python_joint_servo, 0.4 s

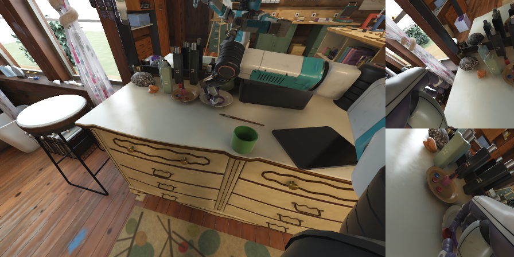R joints 79 74 -73 114 53 -74 48, 538 -370 949, -1 -16 -99, 99 -13 1, 0, tips 17 33 104, 19 62 105, 7 33 73, -8 29 67, -17 31 59. L joints 122 2 -77 66 75 -97 63, 578 -105 1238, 0 0 -100, -100 0 0, 93, tips 15 10 122, 21 -103 119, 4 -105 123, -13 -106 119, -28 -102 98. Torso joints 344. Camera 132 -42 1262, 63 -37 -68, -51 -86 0
right.servo_j([1.387, 1.288, -1.266, 1.992, 0.925, -1.297, 0.834])
right.gripper.move(0.000)
right.move_thumb(0.017, 0.033, 0.104)
right.move_index(0.019, 0.062, 0.105)
right.move_middle(0.007, 0.033, 0.073)
right.move_ring(-0.008, 0.029, 0.067)
right.move_little(-0.017, 0.031, 0.059)
left.servo_j([2.123, 0.029, -1.349, 1.157, 1.314, -1.691, 1.091])
left.gripper.move(0.093)
left.move_thumb(0.015, 0.010, 0.122)
left.move_index(0.021, -0.103, 0.119)
left.move_middle(0.004, -0.105, 0.123)
left.move_ring(-0.013, -0.106, 0.119)
left.move_little(-0.028, -0.102, 0.098)
torso.move(0.344)

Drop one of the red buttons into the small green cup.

right.servo_j([1.334, 1.583, -1.232, 2.175, 1.266, -0.994, 0.387])
right.move_thumb(0.018, 0.035, 0.103)
right.move_index(0.019, 0.058, 0.103)
right.move_middle(0.007, 0.033, 0.074)
right.move_ring(-0.008, 0.029, 0.065)
right.move_little(-0.016, 0.031, 0.060)
left.servo_j([2.123, 0.030, -1.349, 1.158, 1.313, -1.690, 1.092])
